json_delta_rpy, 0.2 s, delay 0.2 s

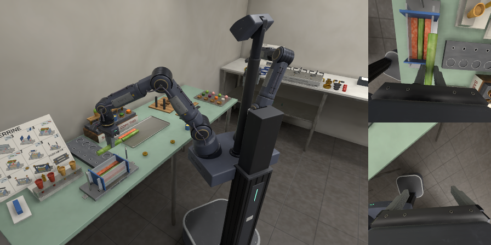R 386 -406 315, 0 0 -100, 0 -100 0, 110. L 236 636 176, 0 0 -100, 88 47 0, 20. Base. Camera -797 742 888, 77 -40 -50, -44 -90 3

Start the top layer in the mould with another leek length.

{"right": {"position": {"x": 0.1, "y": 0.3, "z": 0.1}}, "left": {"position": {"x": -9.1, "y": 4.0, "z": -24.1}, "grip": 0.00}}
